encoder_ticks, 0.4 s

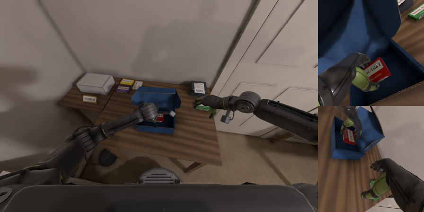R joints 53 74 -69 119 68 -40 0, 443 -253 919, 14 -1 -99, 70 71 9, 84, tips 15 -3 124, 21 96 126, 4 96 125, -13 96 122, -28 97 106. L joints 41 20 -66 107 12 -88 63, 460 19 844, 1 2 -100, -100 9 -1, 64, tips 15 -9 124, 21 -88 125, 4 -88 125, -12 -88 122, -28 -84 109. Torso joints 450. Base. Head 0 52. Camera 99 -4 1412, 61 0 -79, 0 -100 0
2655,2890,1265,3399,2823,1593,2048,84,15,-3,124,21,96,126,4,96,125,-13,96,122,-28,97,106,2517,2275,1296,3261,2188,1052,2760,64,15,-9,124,21,-88,125,4,-88,125,-12,-88,122,-28,-84,109,450,0,0,2048,2047,2641

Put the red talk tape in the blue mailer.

2655,2890,1265,3399,2825,1593,2047,84,15,-3,124,21,96,126,4,96,125,-13,96,122,-28,96,106,2478,2266,1265,3164,2135,1162,2780,49,15,-27,123,21,-78,125,4,-80,124,-12,-85,122,-28,-84,109,450,0,0,2048,2047,2641
